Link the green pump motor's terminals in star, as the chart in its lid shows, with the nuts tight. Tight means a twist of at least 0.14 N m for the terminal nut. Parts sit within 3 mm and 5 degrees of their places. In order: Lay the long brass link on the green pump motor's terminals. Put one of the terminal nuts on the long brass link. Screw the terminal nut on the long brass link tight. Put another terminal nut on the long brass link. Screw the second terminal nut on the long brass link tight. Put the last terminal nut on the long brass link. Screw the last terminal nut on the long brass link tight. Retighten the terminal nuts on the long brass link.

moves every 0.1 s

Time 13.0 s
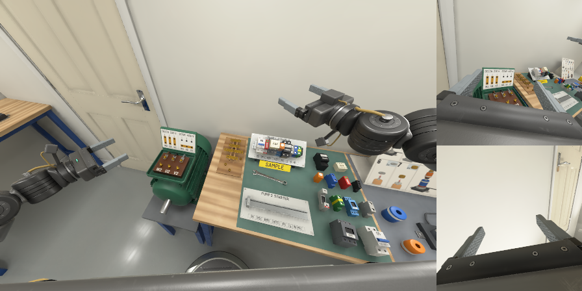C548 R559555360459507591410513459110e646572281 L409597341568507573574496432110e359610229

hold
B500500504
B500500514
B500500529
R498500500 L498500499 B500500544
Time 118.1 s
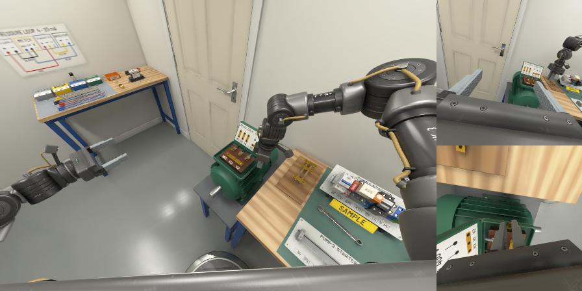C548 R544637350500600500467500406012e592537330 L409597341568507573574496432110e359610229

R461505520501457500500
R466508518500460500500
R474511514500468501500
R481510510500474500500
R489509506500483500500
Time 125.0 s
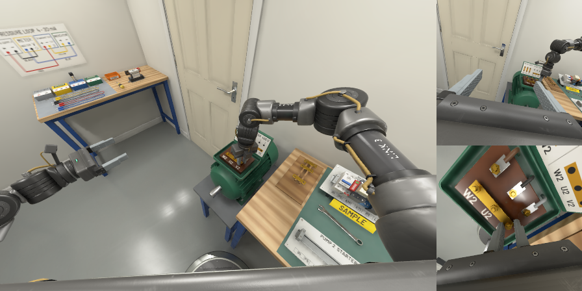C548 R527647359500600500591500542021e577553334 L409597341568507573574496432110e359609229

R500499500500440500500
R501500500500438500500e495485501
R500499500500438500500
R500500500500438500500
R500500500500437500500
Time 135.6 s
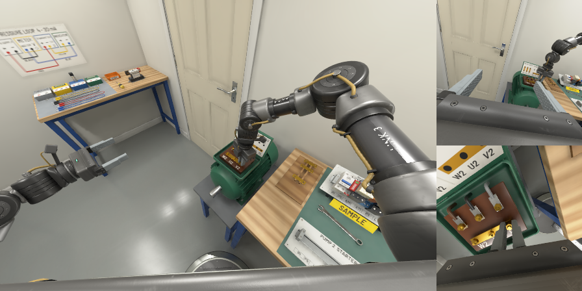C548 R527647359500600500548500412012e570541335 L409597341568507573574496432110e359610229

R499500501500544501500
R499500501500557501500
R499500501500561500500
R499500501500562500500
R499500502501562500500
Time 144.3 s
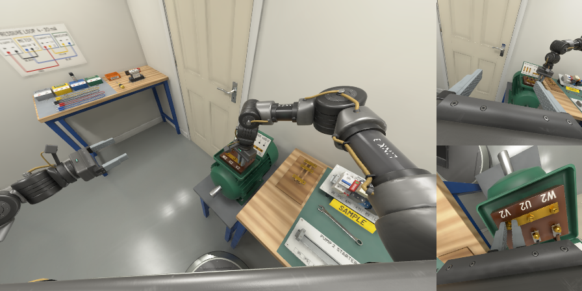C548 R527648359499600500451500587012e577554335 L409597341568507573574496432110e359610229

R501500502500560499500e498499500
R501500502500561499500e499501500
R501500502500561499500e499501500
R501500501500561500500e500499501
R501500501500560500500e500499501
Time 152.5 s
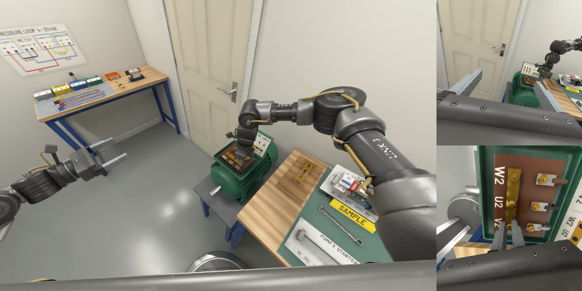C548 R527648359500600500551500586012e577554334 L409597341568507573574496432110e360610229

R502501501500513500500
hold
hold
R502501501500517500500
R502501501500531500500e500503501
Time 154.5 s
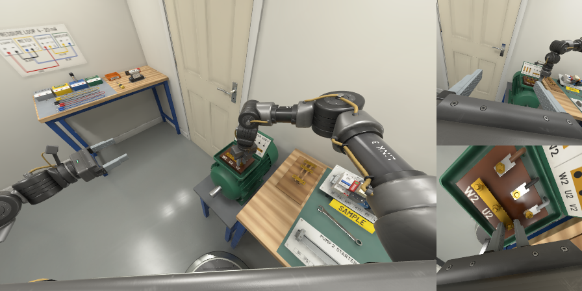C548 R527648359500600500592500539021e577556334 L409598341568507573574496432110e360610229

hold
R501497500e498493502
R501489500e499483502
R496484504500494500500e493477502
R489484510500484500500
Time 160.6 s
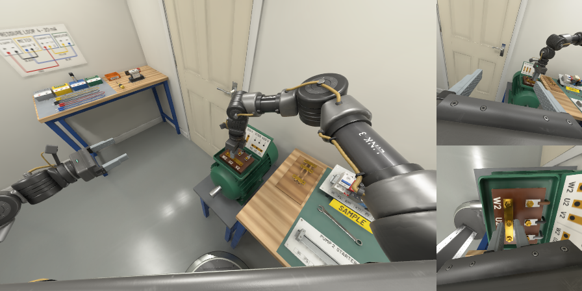C548 R519644368500600500552500585021e563547335 L409598341568507573574496432110e359610229

R503515497500489500500
R501514499
R500509500
hold
hold
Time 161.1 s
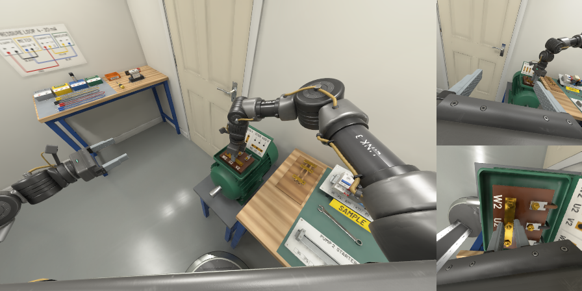C548 R519648367500600500547500588021e563550335 L409598341568507573574496432110e359610229

R500501500500500500479
hold
hold
hold
hold
hold
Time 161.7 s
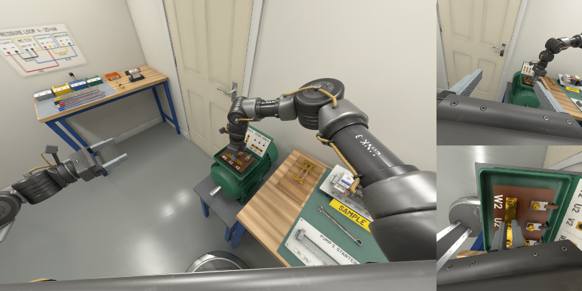C548 R519648367500600500547500588012e563550335 L409598341568507573574496432110e359610229

R501501501500511500500
R501501501500530500500
R501501501500535500500
R501501501500523500500
hold
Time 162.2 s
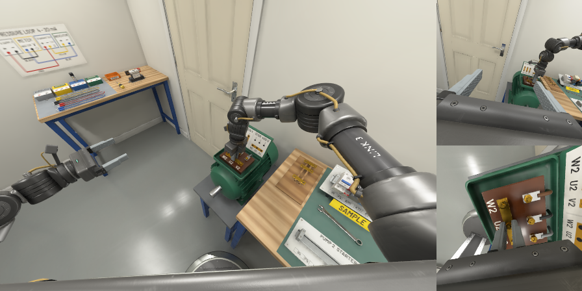C548 R519648367500600500574500567012e564553335 L409598341568507573574496432110e359610229

hold
hold
R501501501500517500500e501502500
R501501501500531500500
R501501501500528500500
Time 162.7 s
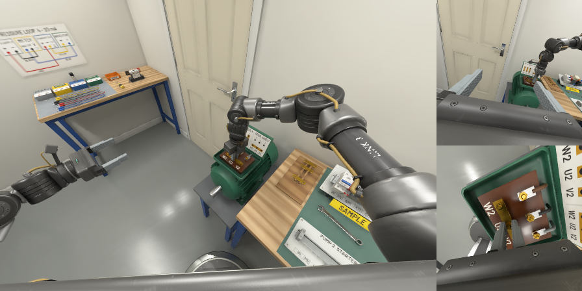C548 R519648367500600500586500551012e565553335 L409597341568507573574496432110e359610229

hold
hold
hold
R501501501500501500510
R501501501500501500509
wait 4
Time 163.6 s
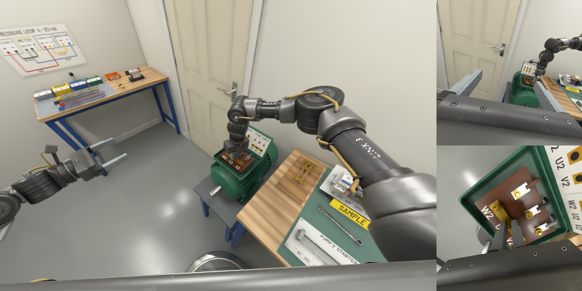C548 R519648367500600500591500542017e565554335 L409597341568507573574496432110e359610229

hold
hold
R501496500
R501488500
R506483495
R515485485500498500500
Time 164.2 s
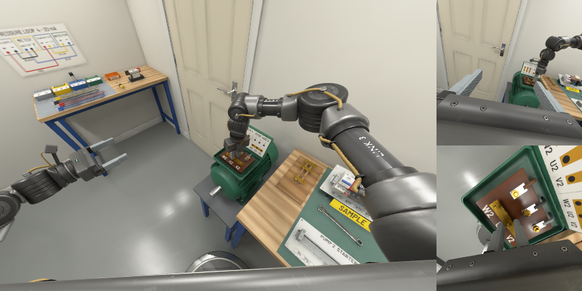C548 R520644367500600500591500541021e566552335 L409597341568507573574496432110e359609229

R521494479500497500500
R520504480
R513513487500499500500
R506516494e504506500
R501513499e499505500
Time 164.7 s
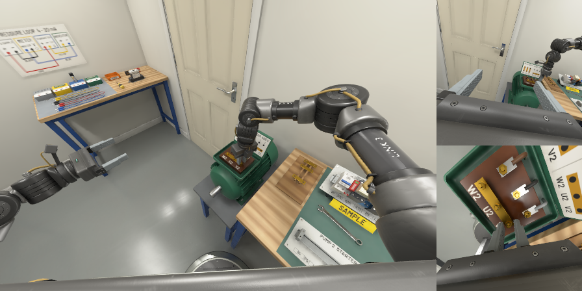C548 R527647359500600500590500544021e576553334 L409597341568507573574496432110e359610229

R499507500
hold
hold
hold
R500501499499499500479
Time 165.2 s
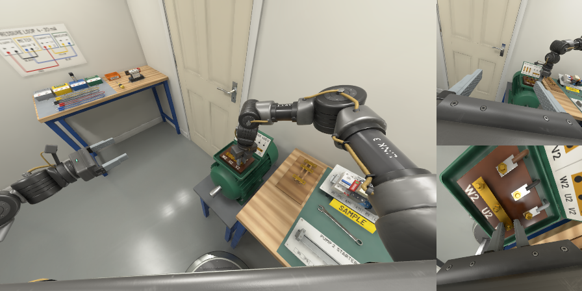C548 R527648360500600500590500544021e576553334 L409597341568507573574496432110e359609229

hold
R500501499500500500500
hold
R501501500500502500500
R501501500500508500500
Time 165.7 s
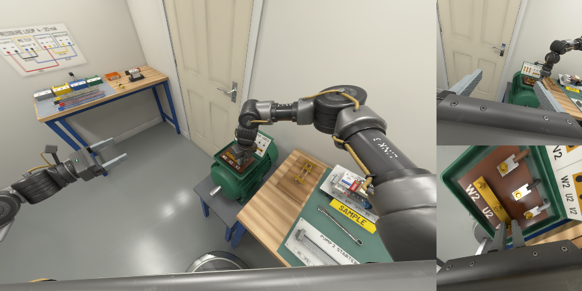C548 R527648359500600500590500544012e576553334 L409597341568507573574496432110e359609229

R501501500500514500500
R501501500500513500500
hold
hold
hold
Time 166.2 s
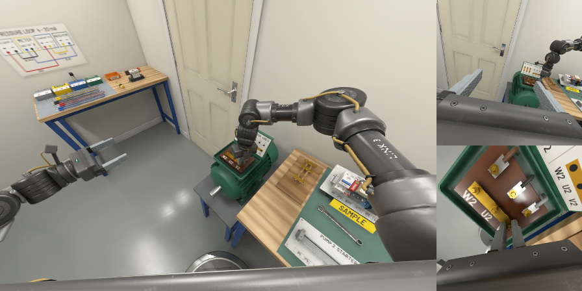C548 R527648359500600500595500531012e577554334 L409597341568507573574496432110e359609229

R501501500500501500510
R501501500500501500509
hold
hold
R501497500
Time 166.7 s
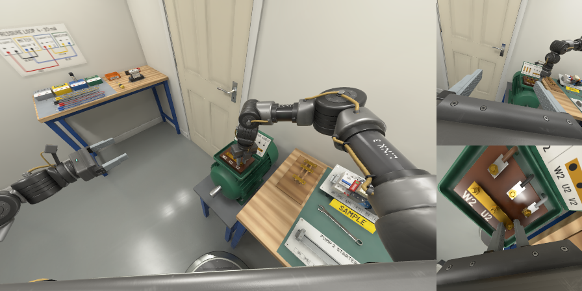C548 R527648359500600500595500530021e577554334 L409597341568507573574496432110e359609229

R501489500
R496484505500493500500
R489484511500481500500
R481490518500468500500
R476495524500460500500e463487503
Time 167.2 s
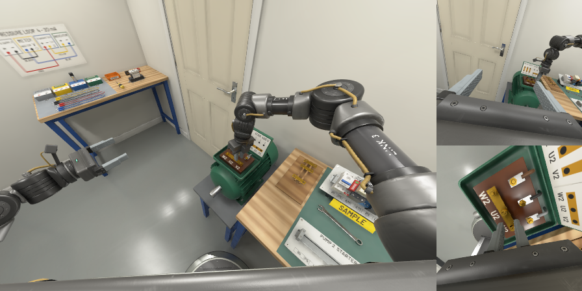C548 R522642364499600500583501556021e572550335 L409597341568507573574496432110e359609229

R474500526500456499500e455490502
R474500527500454500500e452492499
R477503522500460500500
R484508517501470500500
R491513510501483500500
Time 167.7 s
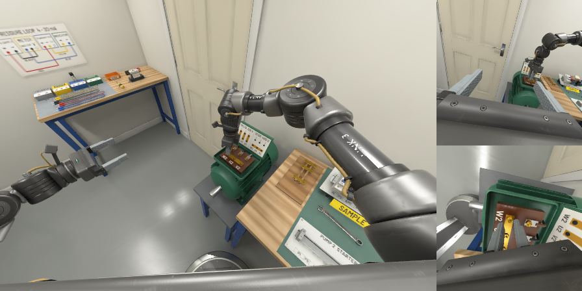C548 R512644375500600500533500594021e552548335 L409597341568507573574496432110e359610229

R497515504
R500513501
hold
hold
R500501499500500500500
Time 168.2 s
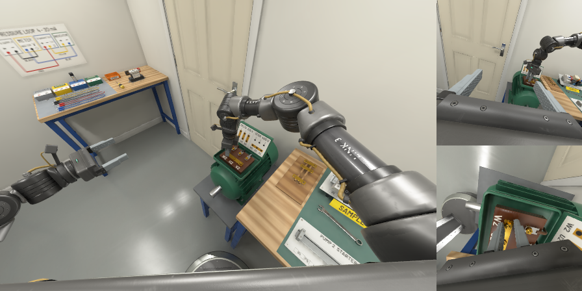C548 R511648375500600500530500595021e549551334 L409597341568507573574496432110e359610229

hold
R500501499500500500479
hold
hold
hold
R501501501500502500500
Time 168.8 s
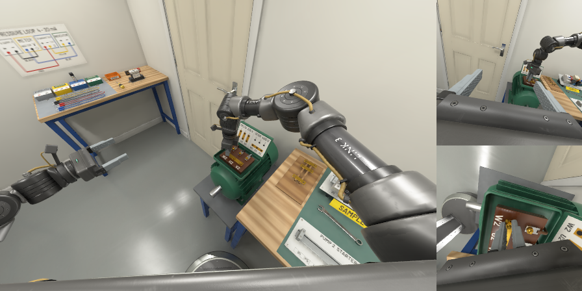C548 R511648375500600500530500595012e549551334 L409597341568507573574496432110e359610229

R501501501500513500500
R501501501500523500500
R501501501500521500500
hold
hold
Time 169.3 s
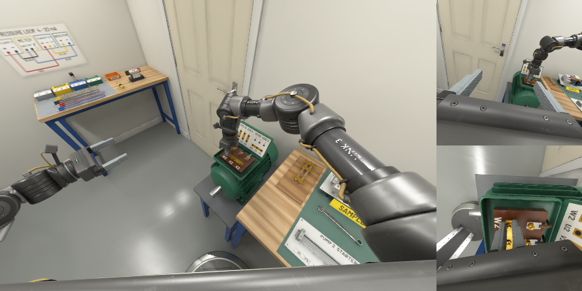C548 R511648375500600500550500586012e550553334 L409597341568507573574496432110e359610229

hold
R501501501500501500510
R501501501500501500509
hold
hold
R501496501
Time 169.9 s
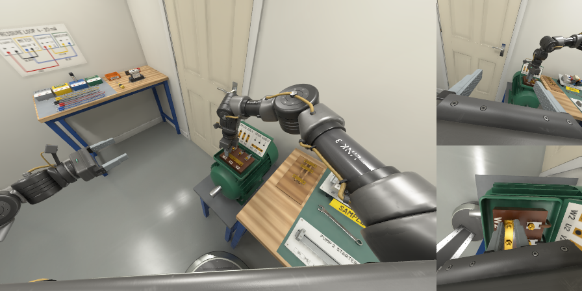C548 R511648375500600500551500586021e550553334 L409597341568507573574496432110e359610229

R501487501
R505482495500491500500
R514485485500475500500
R521495479500466500500e532481502
R521504480500467500500e527486501
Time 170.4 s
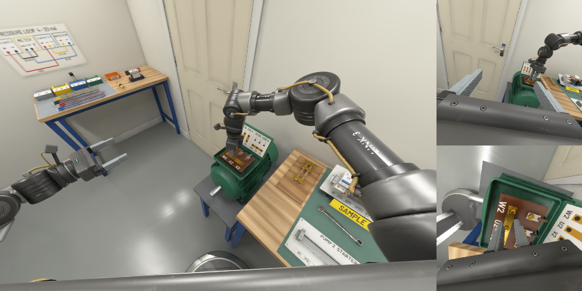C548 R517643370500600500521500598021e558546335 L409597341568507573574496432110e359610229

R514512486500477500500
R506516493500489500500
R501514498
hold
hold
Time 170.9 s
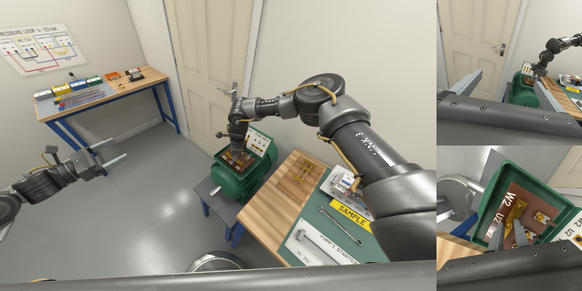C548 R519648367500600500506500600021e562547335 L409598341568507573574496432110e359610229

R500501500
hold
R500501500500500500479
hold
hold
R500501501500500500500
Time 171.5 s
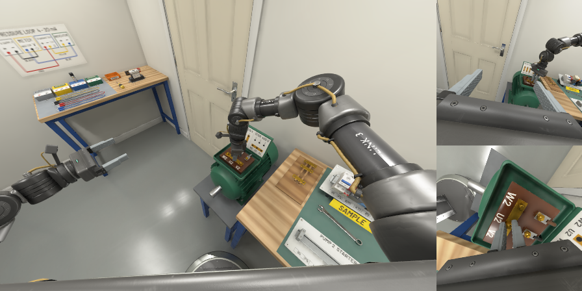C548 R519648367500600500506500600012e562547335 L409598341568507573574496432110e359610229

R500501501500503500500
R500501501500517500500
R500501501500531500500
R500501501500527500500
R500501501500514500500
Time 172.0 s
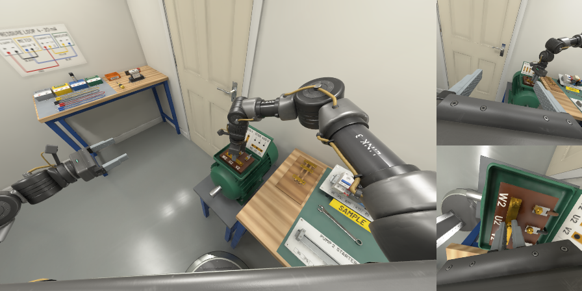C548 R519648367500600500533500594012e563549335 L409597341568507573574496432110e359610229

hold
hold
R500501501500501500510
R500501501500501500509
hold
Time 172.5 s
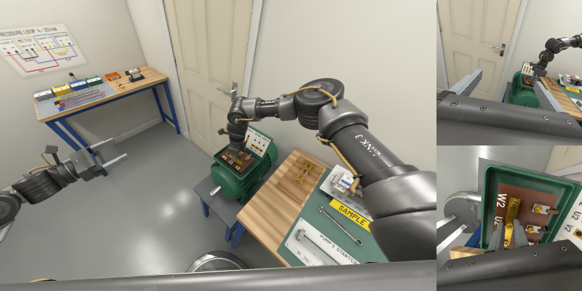C548 R519648367500600500536500593022e563550336 L409597341568507573574496432110e359610229

hold
R501499501
R501492501
R502484499500499500500
R510483490500493500500
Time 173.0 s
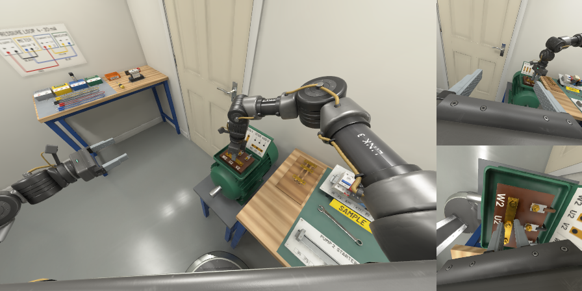C548 R519645367500600500536500593021e564548335 L409598341568507573574496432110e359610229

R518489480500486500500e525483498
R521500479500485500500
R517509483500488500500
R510515491499493500500
R504515497
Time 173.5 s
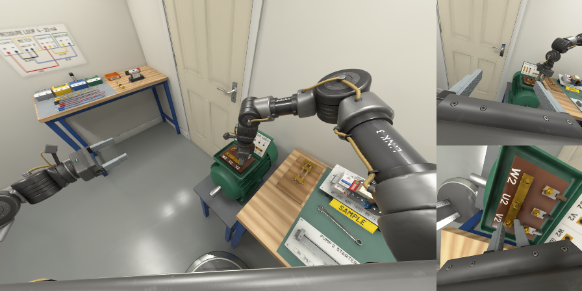C548 R527645360500600500518500598021e573545335 L409597341568507573574496432110e359609229

R500510499500499500500
R499505499
hold
hold
hold
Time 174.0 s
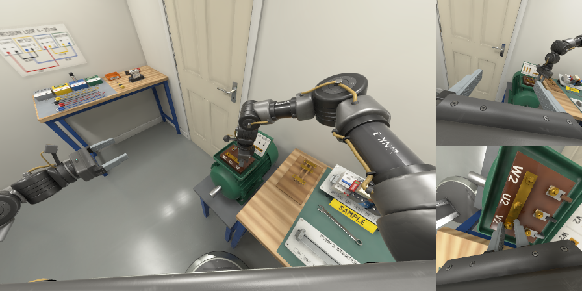C548 R527648359500600500517500599021e573546335 L409597341568507573574496432110e359610229

R500501500500500500479
hold
hold
hold
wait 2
R500501501500507500500
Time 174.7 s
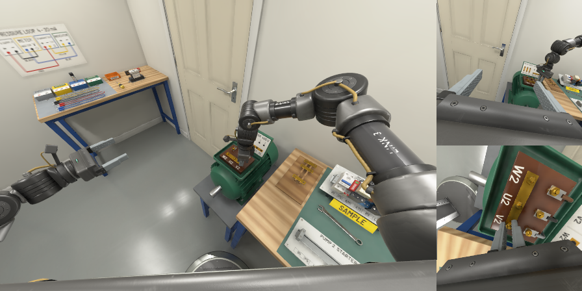C548 R527648359500600500517500599012e573546335 L409597341568507573574496432110e359610229

R500501501500519500500
R500501501500523500500
hold
R500501501500506500500
hold
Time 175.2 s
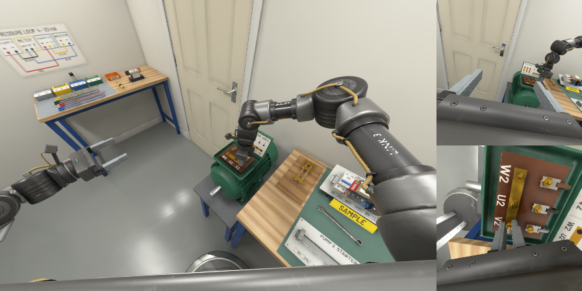C548 R527648359500600500537500593012e574548335 L409597341568507573574496432110e359610229

hold
R500501501500501500510
R500501501500501500509
hold
R501501501
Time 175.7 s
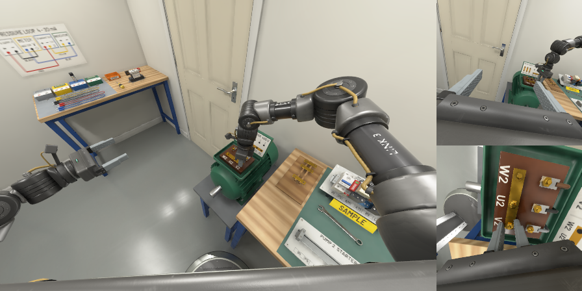C548 R527648359500600500538500593021e574548335 L409597341568507573574496432110e359610229

R501500501
R501494501
R499487502
R493484507500502500500
R486486514500503500500
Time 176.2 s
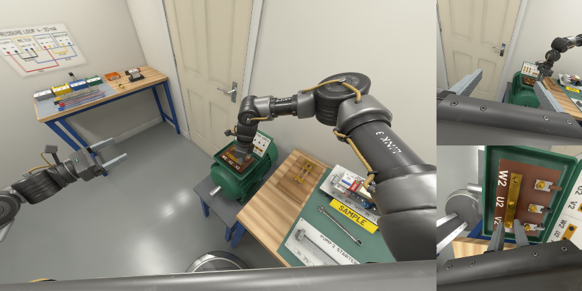C548 R525643361500600500540500592021e573546335 L409597341568507573574496432110e359609229

R478492521500503500500
R474497526500504500500e464501502
R472500527500504500500e459503501
R474501527500504500500
R480506520501503500500
